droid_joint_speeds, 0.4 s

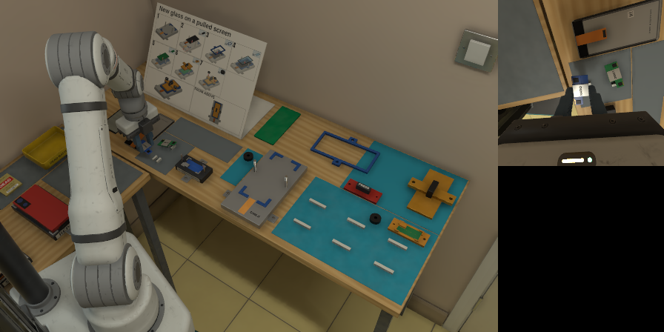R joints -57 33 107 0 39 -43, 344 432 67, 0 1 -100, 99 16 1, 27. Torso joints 472. Camera 26 -551 1063, 38 55 -75, 80 -61 -4

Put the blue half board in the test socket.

[0.10, -0.13, 0.04, 0.01, 0.09, 1.32, 0.81, 0.000]
